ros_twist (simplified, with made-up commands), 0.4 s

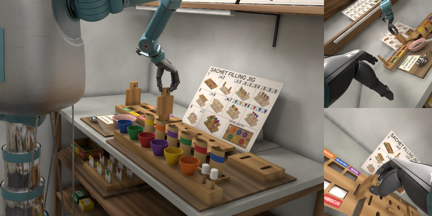R 474 -360 183, 0 0 -100, 72 -70 0, 32, tips 15 23 124, 21 73 126, 4 67 124. L 465 101 157, 27 -44 -86, -45 73 -51, 96, tips 15 12 123, 21 -106 124, 4 -106 125. Base. Camera -948 -780 495, 92 28 -26, 31 -95 7

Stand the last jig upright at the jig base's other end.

right_twist: {linear: {x: 0.000, y: 0.001, z: -0.007}, angular: {x: 0.00, y: 0.00, z: 0.00}}
right_gripper: {position: 0.017}
right_thumb: {thumb_x: 0.002, thumb_y: 0.009, thumb_z: -0.003}
right_index: {index_x: -0.002, index_y: -0.004, index_z: -0.002}
right_middle: {middle_x: 0.000, middle_y: -0.003, middle_z: 0.000}
left_twist: {linear: {x: 0.000, y: 0.000, z: 0.000}, angular: {x: 0.00, y: 0.00, z: 0.00}}
left_gripper: {position: 0.096}
left_thumb: {thumb_x: 0.000, thumb_y: 0.000, thumb_z: 0.000}
left_index: {index_x: 0.000, index_y: 0.000, index_z: 0.000}
left_middle: {middle_x: 0.000, middle_y: 0.000, middle_z: 0.000}
cmd_vel: {linear: {x: 0.000, y: 0.000}, angular: {z: 0.000}}
